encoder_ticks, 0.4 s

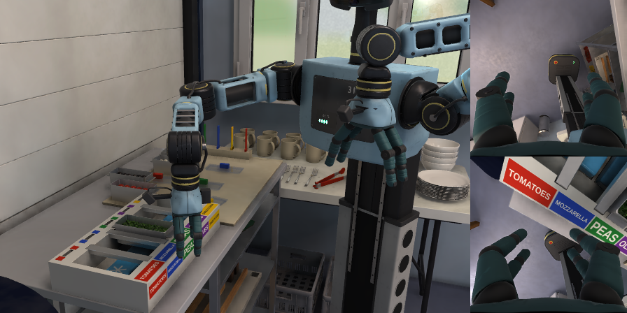R joints 82 21 -91 74 -96 84 -7, 539 -82 121, 0 0 -100, -50 -87 0, 63, tips 18 -40 131, 19 39 131, -19 39 132, -19 -39 131. L joints -10 131 33 127 -47 80 -41, 347 222 338, 0 0 -100, 0 -100 0, 112, tips 19 66 131, 19 -66 131, -19 -66 131, -19 66 131. Torso joints 784. Base. Camera 1051 656 619, -63 -71 -32, -75 66 1
2983,2287,1012,2889,954,3007,1971,63,18,-40,131,19,39,131,-19,39,132,-19,-39,131,1930,3534,2422,3490,1508,2954,1576,112,19,66,131,19,-66,131,-19,-66,131,-19,66,131,784,0,0,2048

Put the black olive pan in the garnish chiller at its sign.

2991,2419,1018,3016,958,3017,1997,64,18,-39,131,19,40,131,-19,40,132,-19,-40,131,1930,3535,2423,3490,1509,2953,1577,112,19,66,131,19,-66,131,-19,-66,131,-19,66,131,784,0,0,2048
